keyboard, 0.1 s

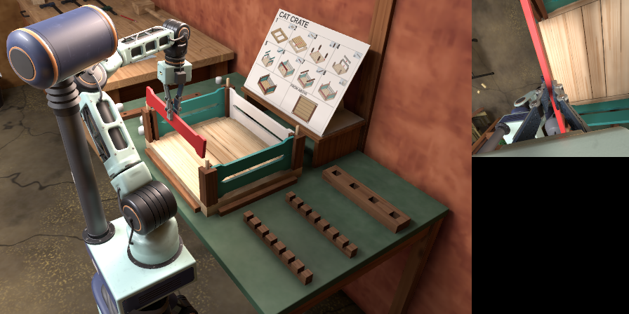R -211 729 1265, -10 99 -7, 83 12 54, 10. Base. Camera 1001, 0 58 81, 100 0 0

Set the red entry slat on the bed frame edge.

> f5 x10
